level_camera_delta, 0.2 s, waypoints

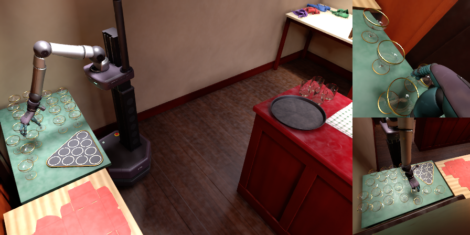R -977 1341 1390, 0 100 0, -57 0 -82, 96, tips 15 -12 123, 23 106 124, 6 106 125, -10 40 66, -21 39 60. Base. Camera 1483, 0 66 75, 100 0 0

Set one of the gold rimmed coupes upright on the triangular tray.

R492514490500500500500t500500500i500500500m500500500r500500500l500500500 B500500500
